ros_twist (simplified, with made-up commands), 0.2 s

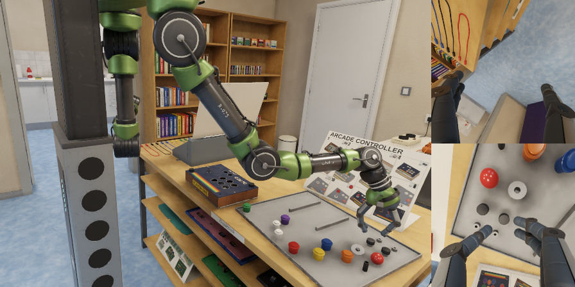R 629 -515 868, 0 0 -100, -42 91 0, 36, tips 0 -27 145, 12 26 147, -12 26 146. L 166 594 941, 16 53 -83, -85 -35 -39, 126, tips 0 75 145, 12 -74 147, -12 -74 147. Base. Camera -236 -837 1366, 55 78 -29, 82 -57 4

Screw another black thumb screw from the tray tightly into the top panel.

right_twist: {linear: {x: 0.000, y: -0.003, z: -0.092}, angular: {x: 0.00, y: 0.00, z: 0.00}}
right_gripper: {position: 0.036}
right_thumb: {thumb_x: 0.000, thumb_y: 0.000, thumb_z: 0.000}
right_index: {index_x: 0.000, index_y: 0.000, index_z: 0.000}
right_middle: {middle_x: 0.000, middle_y: 0.000, middle_z: 0.000}
left_twist: {linear: {x: 0.000, y: 0.000, z: 0.000}, angular: {x: 0.00, y: 0.00, z: 0.00}}
left_gripper: {position: 0.126}
left_thumb: {thumb_x: 0.000, thumb_y: 0.000, thumb_z: 0.000}
left_index: {index_x: 0.000, index_y: 0.000, index_z: 0.000}
left_middle: {middle_x: 0.000, middle_y: 0.000, middle_z: 0.000}
cmd_vel: {linear: {x: 0.000, y: 0.000}, angular: {z: 0.00}}
